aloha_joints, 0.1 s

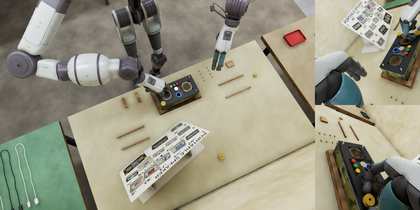R joints 45 58 -70 130 35 -52 31, 457 -95 73, 4 3 -100, 71 70 6, 10, tips 13 36 133, 39 78 136, 9 55 90. L joints 14 66 -18 138 56 -66 17, 446 243 192, 1 1 -100, -81 58 0, 119, tips 21 14 152, 29 -129 154, 6 -130 155. Torso joints 568. Base. Camera 861 -262 1185, -29 12 -95, 41 91 -1
[0.248, 1.154, -0.310, 2.412, 0.983, -1.149, 0.291, 1.00, 0.021, 0.014, 0.152, 0.029, -0.129, 0.154, 0.006, -0.130, 0.155, 0.792, 1.007, -1.214, 2.276, 0.610, -0.909, 0.539, 0.08, 0.013, 0.036, 0.133, 0.039, 0.078, 0.136, 0.009, 0.055, 0.090, 0.568, 0.000, 0.000, 0.000]

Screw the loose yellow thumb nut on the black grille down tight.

[0.249, 1.153, -0.311, 2.411, 0.983, -1.149, 0.290, 1.00, 0.021, 0.015, 0.152, 0.029, -0.130, 0.154, 0.006, -0.131, 0.154, 0.792, 1.007, -1.214, 2.276, 0.609, -0.910, 0.539, 0.02, 0.011, 0.042, 0.132, 0.040, 0.072, 0.135, 0.009, 0.055, 0.090, 0.568, 0.000, 0.000, 0.000]
